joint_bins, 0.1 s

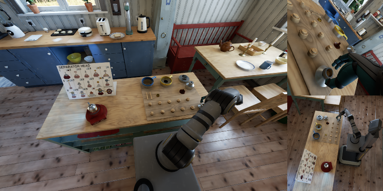R joints 54 57 -18 71 60 65 -115, 367 -414 60, 0 0 -100, 95 32 0, 39, tips 13 13 104, 20 65 105, 5 65 105. Torso joints 559. Base. Head -8 52. Camera 14 146 725, 61 -9 -79, -15 -99 0

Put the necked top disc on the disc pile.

127 128 127 129 129 128 127 122 128 128 128 128 128 128 128 128 128 128 128 128 128 128 128
